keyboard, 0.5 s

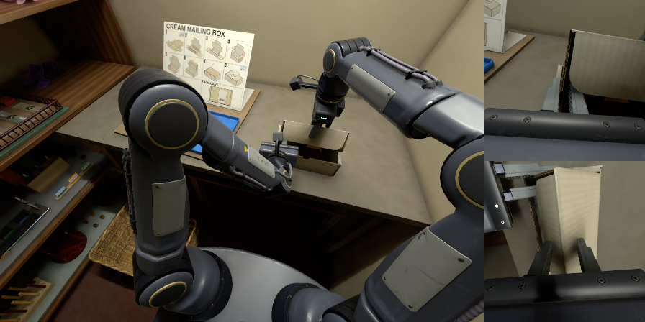R 221 393 432, 3 99 14, 28 -14 95, 37. L 133 456 454, 24 24 94, 97 -4 -24, 12. Base. Head 16 52. Camera 545, 0 79 61, 100 0 0

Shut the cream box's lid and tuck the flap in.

R> x8 L> a8 r8 s26 x1
